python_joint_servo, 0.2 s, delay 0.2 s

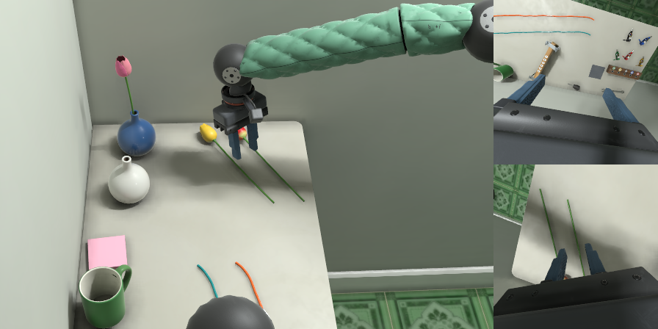R joints -50 119 22 68 130 -78 43, 750 -782 79, -12 19 -97, 83 56 1, 35. L joints 119 19 -99 77 116 -97 57, 839 -13 412, 0 0 -100, 0 100 0, 110. Torso joints 512. Camera 875 342 1260, -8 -67 -74, -100 7 4
right.servo_j([-0.876, 2.078, 0.383, 1.194, 2.276, -1.357, 0.757])
right.gripper.move(0.035)
left.servo_j([2.079, 0.340, -1.732, 1.344, 2.028, -1.687, 0.995])
left.gripper.move(0.110)
torso.move(0.512)

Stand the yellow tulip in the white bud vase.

right.servo_j([-0.973, 2.099, 0.410, 1.129, 2.299, -1.324, 0.715])
left.servo_j([2.079, 0.339, -1.732, 1.343, 2.028, -1.688, 0.994])
